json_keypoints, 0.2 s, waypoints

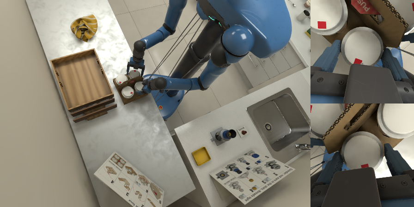R 378 -44 976, 23 35 -91, 83 -55 0, 89. L 375 67 977, 27 -36 -89, -81 -59 0, 89. Base. Camera 700 431 2145, -29 -18 -94, -88 43 19
{"right": {"points": [350.8, -85.9, 1085.3, 332.9, -13.4, 976.5, 423.9, -74.1, 976.1]}, "left": {"points": [342.5, 110.6, 1083.4, 331.1, 34.5, 976.4, 419.2, 99.1, 976.8]}, "base": [0.0, 0.0, 0.000]}

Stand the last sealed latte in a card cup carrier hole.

{"right": {"points": [344.8, -126.4, 1144.9, 325.2, -52.9, 1036.0, 419.7, -116.8, 1035.6]}, "left": {"points": [334.0, 148.9, 1142.3, 320.8, 71.4, 1035.2, 412.8, 138.8, 1035.8]}}
